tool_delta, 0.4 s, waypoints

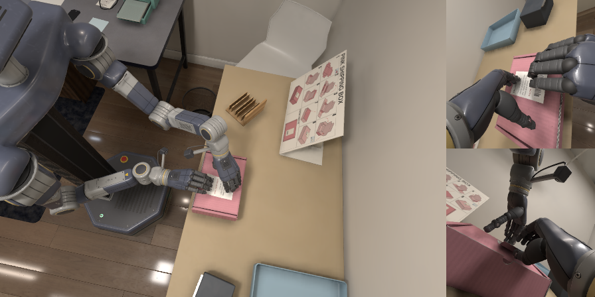R 3 874 263, 87 47 -17, 46 -88 -9, 18, tips 15 30 125, 21 63 125, 3 64 126, -12 64 121, -28 66 109. L 57 882 291, -1 99 11, -48 -10 87, 96, tips 15 12 123, 21 -104 125, 4 -107 125, -13 -107 122, -28 -105 102. Base. Camera 1753, 6 91 42, 100 -7 0

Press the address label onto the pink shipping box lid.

R500498497500500500499t500500500i500500500m500500500r500499500l500500500 L500502510495501500500t500500500i500499500m501501501r500500500l500500500 B500500500
